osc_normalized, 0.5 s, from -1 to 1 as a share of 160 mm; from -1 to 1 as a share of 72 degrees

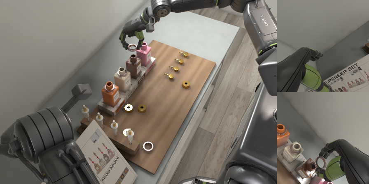R 595 -232 209, -1 0 -100, 95 31 -1, 33, tips 15 24 124, 24 71 125, 6 72 125, -10 43 56, -22 42 51. L 467 355 411, 0 0 -100, -100 0 0, 96, tips 15 12 123, 21 -106 124, 4 -106 125, -13 -107 122, -28 -104 102. Base. Camera 158 455 920, 32 -54 -78, -86 -51 -1

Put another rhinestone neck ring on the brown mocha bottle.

[-0.009, -0.005, -0.073, 0.007, 0.000, 0.001, 0.64, 0.000, 0.000, 0.000, 0.000, 0.000, 0.000, 0.000, 0.000, 0.000, -0.002, 0.002, 0.008, 0.000, 0.000, 0.000, 0.000, 0.000, 0.000, 0.000, 0.000, 0.000, -1.00, 0.000, 0.000, 0.000, 0.000, 0.000, 0.000, 0.000, 0.000, 0.000, 0.000, 0.000, 0.000, 0.000, 0.000, 0.000, 0.000, 0.000, 0.000]
